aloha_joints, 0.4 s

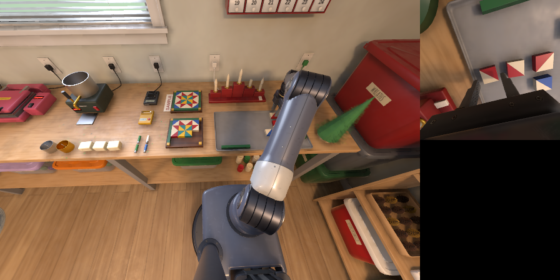R joints 27 63 47 0 70 -119, 609 -283 53, 0 0 -100, -100 -3 0, 48. Torso joints 535. Base. Camera 11 149 687, 54 -2 -84, -5 -100 0
[0.477, 1.102, 0.822, 0.004, 1.217, -2.079, 0.44, 0.535, 0.000, 0.000, 0.000]

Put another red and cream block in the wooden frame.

[0.479, 1.113, 0.821, 0.002, 1.204, -2.079, 0.44, 0.535, 0.000, 0.000, 0.000]
